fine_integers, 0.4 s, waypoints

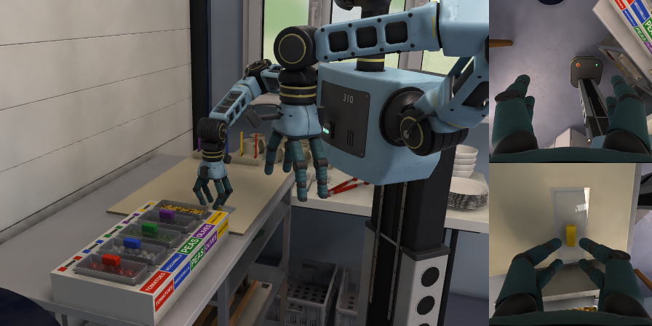R 321 -339 66, 0 0 -100, -62 78 0, 24, tips 18 -20 131, 19 20 131, -19 20 131, -19 -20 131. L 347 220 338, 0 0 -100, 0 -100 0, 112, tips 19 66 131, 19 -66 131, -19 -66 131, -19 66 131. Base. Camera 703 899 619, -34 -88 -32, -93 36 1
32092,-33918,6607,-10297,29641,18,2398,1844,-2011,13120,1857,2007,13128,-1857,2008,13126,-1857,-1997,13100,34710,22038,33813,31416,1,-32,11170,1857,6611,13104,1857,-6612,13102,-1857,-6611,13102,-1857,6614,13101,0,0,0

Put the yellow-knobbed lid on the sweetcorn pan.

32168,-33804,3630,-10305,29633,13,2388,1844,-1946,13069,1857,2017,13123,-1857,1980,13135,-1857,-1965,13119,34702,22039,33815,31418,1,-31,11170,1857,6611,13104,1857,-6612,13102,-1857,-6611,13102,-1857,6614,13101,-6,0,-2
